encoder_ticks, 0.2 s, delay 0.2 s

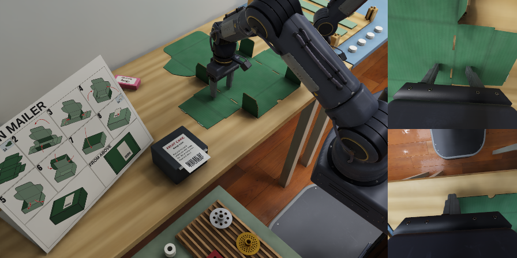R joints -38 39 -20 120 -13 30 34, 363 -83 41, 0 0 -100, 2 100 0, 0. L joints -4 53 4 81 -30 52 26, 554 145 21, 0 0 -100, 1 100 0, 67. Torso joints 492. Base. Camera -30 830 808, 49 -46 -74, -69 -72 0
1617,2493,1822,3417,1905,2392,2432,0,2007,2656,2097,2971,1703,2637,2341,67,492,0,0,2048

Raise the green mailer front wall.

1633,2527,1825,3412,1906,2361,2428,0,2010,2671,2093,2968,1700,2625,2342,110,492,0,0,2048
